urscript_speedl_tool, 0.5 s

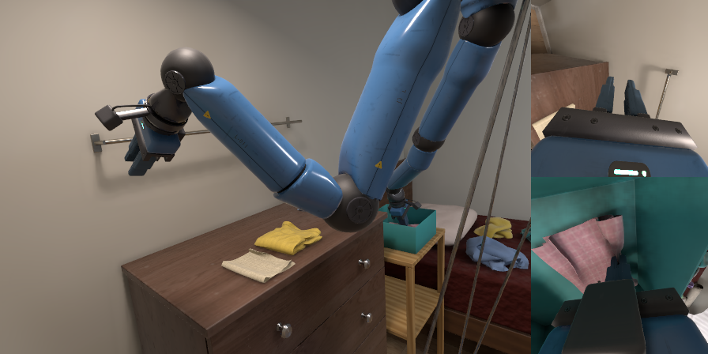R 590 525 1302, 32 93 20, 64 -37 67, 3. L -251 50 559, -66 58 49, -31 -79 52, 22. Base. Camera 558, -2 18 98, 100 10 0

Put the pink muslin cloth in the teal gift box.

speedl(in_tool([0.001, 0.003, 0.002, 0.00, 0.00, 0.00]), a=5) # right
rq_move(232) # right
speedl(in_tool([0.000, 0.000, 0.000, 0.00, 0.00, 0.00]), a=5) # left
rq_move(195) # left
set_base([0.000, 0.000, 0.000])
